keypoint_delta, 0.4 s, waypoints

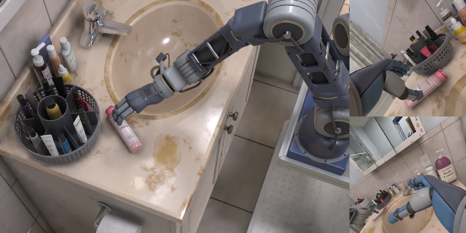R 232 941 1094, -56 15 -82, -83 1 56, 81, tips 13 -10 103, 18 89 104, 3 90 105, -11 90 102. L -135 1139 677, -45 89 -12, 74 44 50, 60, tips 12 -3 104, 18 -76 105, 3 -76 106, -10 -76 102. Camera 2070, -1 86 50, 100 1 0

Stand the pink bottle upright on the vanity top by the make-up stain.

R500500500500500500500500500 L491505503513502497511508496t500500500i500500500m500500500r500500500
